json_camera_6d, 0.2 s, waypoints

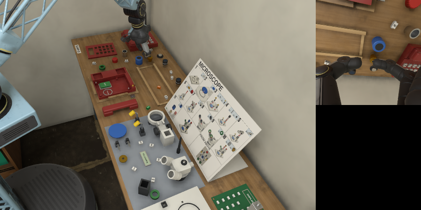R -84 -288 1422, 8 57 81, -49 -69 53, 23, tips 0 -26 157, 30 123 158, 0 20 159, -30 124 158. Base. Camera 933, 5 -69 -72
{"arm": {"position": [-0.084, -0.288, 1.422], "rotation": [-0.868, 0.444, -0.225, -0.490, -0.689, 0.534], "gripper": 0.023, "thumb": [0.000, -0.026, 0.157], "index": [0.030, 0.123, 0.158], "middle": [0.000, 0.020, 0.159], "ring": [-0.030, 0.124, 0.158]}, "base": [0.000, 0.000, 0.000]}

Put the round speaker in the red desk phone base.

{"arm": {"position": [-0.065, -0.300, 1.437], "rotation": [-0.779, 0.554, -0.293, -0.623, -0.635, 0.457], "gripper": 0.026, "thumb": [0.000, -0.026, 0.158], "index": [0.030, 0.125, 0.156], "middle": [0.000, 0.024, 0.160], "ring": [-0.030, 0.125, 0.157]}, "base": [0.000, 0.000, 0.000]}
